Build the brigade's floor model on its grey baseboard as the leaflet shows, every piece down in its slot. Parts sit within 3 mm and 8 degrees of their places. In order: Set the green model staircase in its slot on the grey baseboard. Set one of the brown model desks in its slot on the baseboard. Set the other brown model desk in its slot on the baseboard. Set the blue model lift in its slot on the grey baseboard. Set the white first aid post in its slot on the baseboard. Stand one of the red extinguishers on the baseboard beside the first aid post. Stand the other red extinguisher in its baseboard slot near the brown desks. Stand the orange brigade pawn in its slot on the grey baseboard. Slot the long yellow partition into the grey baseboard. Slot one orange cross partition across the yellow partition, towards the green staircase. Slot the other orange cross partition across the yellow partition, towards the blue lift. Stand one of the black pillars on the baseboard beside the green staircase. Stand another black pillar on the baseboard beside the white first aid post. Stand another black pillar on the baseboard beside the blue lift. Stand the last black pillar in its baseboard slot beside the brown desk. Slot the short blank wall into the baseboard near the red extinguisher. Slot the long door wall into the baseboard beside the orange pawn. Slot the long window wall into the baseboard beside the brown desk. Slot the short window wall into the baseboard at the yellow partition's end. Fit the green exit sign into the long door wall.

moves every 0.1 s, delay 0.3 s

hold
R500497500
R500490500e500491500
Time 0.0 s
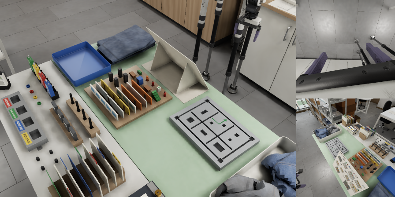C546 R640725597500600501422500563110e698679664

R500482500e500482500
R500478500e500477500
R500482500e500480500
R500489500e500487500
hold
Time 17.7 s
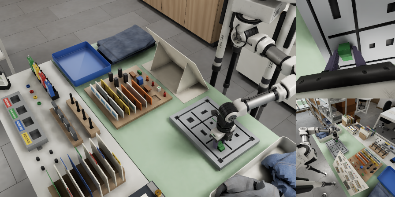C546 R583773443500600500582500557038e664693475

R480472524
R469487536e483493492
R464497543501499500500e476496489
R463500543500499500503e472498488
R464501544e469501488
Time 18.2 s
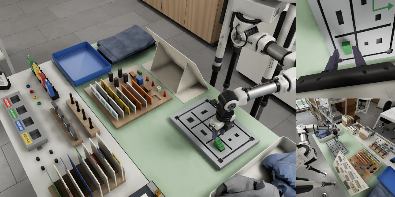C546 R579758448500600500582500557038e664685475

R463500544e467501488
R463500543e464500489
R463500543e459501490
R464500544501499500500e458503491
R463499544e454501493
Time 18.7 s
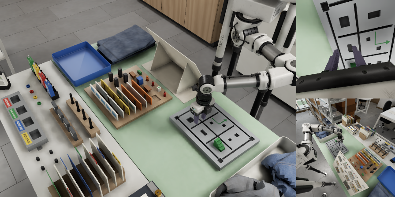C546 R561758470500600500582500557038e649684469

R463500544e453501495
R463501544e450503498
R463500544e449502501
R463500544e448504504
R464500544e447503508
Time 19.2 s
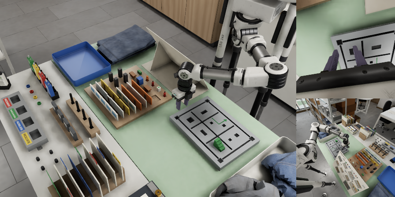C546 R542758493501600500581499558041e626684465

R464500543500499501500e447503512
R464500543e450503514
R464500544e449504518
R465500543e452503520
R466500540e454504523
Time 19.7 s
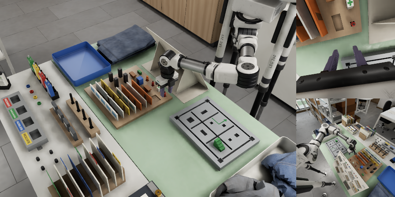C546 R523758515501600500581499559041e598686468

R470501535e461504522
R476503529e470502519
R484507520
R490509512
R495505505
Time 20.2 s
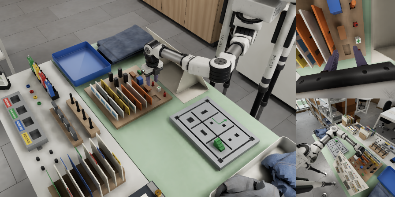C546 R505758536501600500581499559041e573688479

hold
R500500500
R501500500501500500500
hold
R500502500
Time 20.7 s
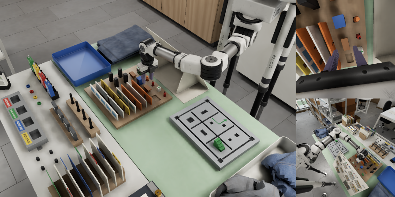C546 R500761542500600500581500559041e567689483

R500511499
R500521498
R501528498
R500530499e497513500
R500525500
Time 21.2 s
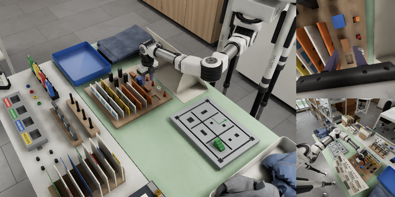C546 R500763542500600501581499559041e567691483

R500518500
R500509499
R500503500
hold
R500500500500499500460
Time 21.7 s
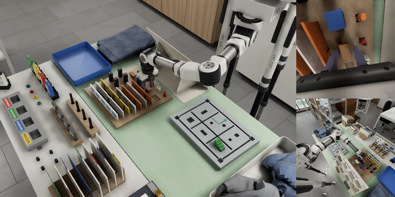C546 R500776541500600501581499559041e567697483

hold
R500500500500500500500
hold
hold
hold
hold
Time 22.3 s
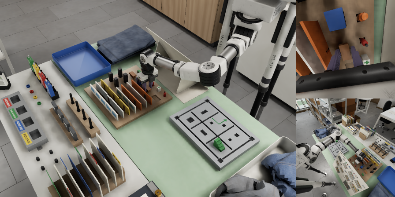C546 R500776541500600501580499560024e567698483

hold
R500490500
R502479498
R509469490e512482490
R517467480e522478485
R526472470e535480478
R532482463e544487475
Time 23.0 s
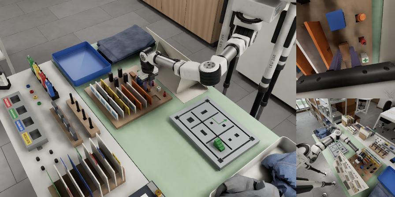C546 R501772541500600501580499559023e567696483

R535490459e547492477
R536494458500501499500e551494478
R537499458e551497482
R537500458e553496485
R537501458e552497489
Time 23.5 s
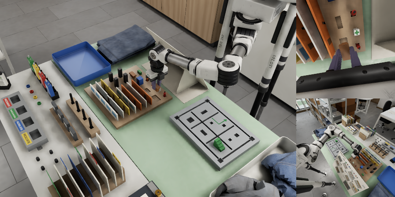C546 R514760526500600501580500559023e585687472

R537500458e553497492
R537500458499501500500e552495496
R537500458e552496499
R536500458e550497502
R536500459e547497505
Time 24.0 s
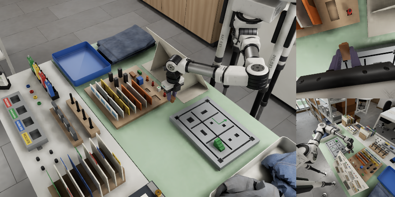C546 R533759504500600501581499559023e613686465

R536500458e546498507
R536500458e544497509
R536501459500501500500
R534503462
R528507468
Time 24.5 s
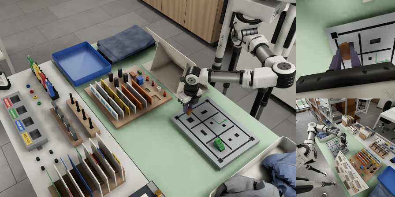C546 R552760483500600501582500558023e639684467

R522512475e519503507
R513515485
R507514493
R502509498
hold
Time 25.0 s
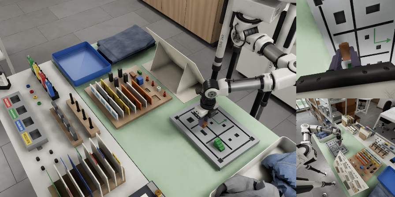C546 R568762465499600501582500557023e656686472

hold
hold
R500506499
R500512499
R500512499
R499508500
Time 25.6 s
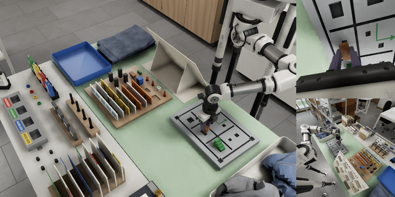C546 R569766463500600501582500557023e657687472

R500506500
R500506500
R500505500
R500504500
R500503500
